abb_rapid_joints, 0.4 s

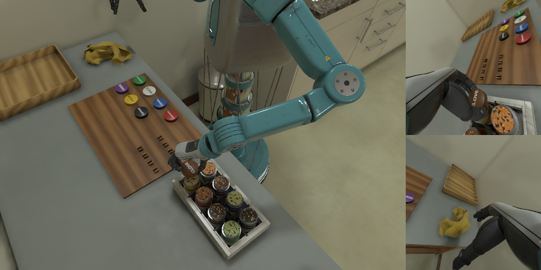R joints 15 21 -12 130 14 -100 22, 429 -228 210, 0 0 -100, 100 0 0, 96, tips 15 -12 123, 21 106 124, 4 106 125. L joints -50 43 38 114 75 -47 -33, 249 476 101, 1 0 -100, -96 27 -1, 45, tips 15 -16 124, 21 -75 125, 4 -76 126. Torso joints 403. Base. Camera 266 938 841, -7 -61 -79, -99 12 0
T_ROB_R: MoveAbsJ [15.5,21.1,-11.7,129.8,13.7,-99.8,22.5], vmax, fine, tool0;
T_ROB_R: g_MoveTo 96.0;
T_ROB_R: Set_thumb [15.0,-12.0,123.1];
T_ROB_R: Set_index [21.2,105.6,124.3];
T_ROB_R: Set_middle [4.0,106.3,125.3];
T_ROB_L: MoveAbsJ [-50.0,42.6,38.0,114.0,75.3,-46.7,-33.2], vmax, fine, tool0;
T_ROB_L: g_MoveTo 44.6;
T_ROB_L: Set_thumb [15.2,-15.9,124.2];
T_ROB_L: Set_index [21.0,-75.2,125.0];
T_ROB_L: Set_middle [4.1,-75.8,125.5];
Set_torso [403.5];
Set_base [0.0,0.0,0.0];

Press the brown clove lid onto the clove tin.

T_ROB_R: MoveAbsJ [15.5,21.1,-11.8,130.0,13.7,-100.0,22.5], vmax, fine, tool0;
T_ROB_L: MoveAbsJ [-49.3,41.2,48.4,96.4,92.0,-56.1,-57.5], vmax, fine, tool0;
T_ROB_L: g_MoveTo 30.0;
T_ROB_L: Set_thumb [16.3,-34.3,121.2];
T_ROB_L: Set_index [20.4,-64.4,123.1];
T_ROB_L: Set_middle [4.4,-68.5,124.0];
Set_base [0.1,0.0,0.0];
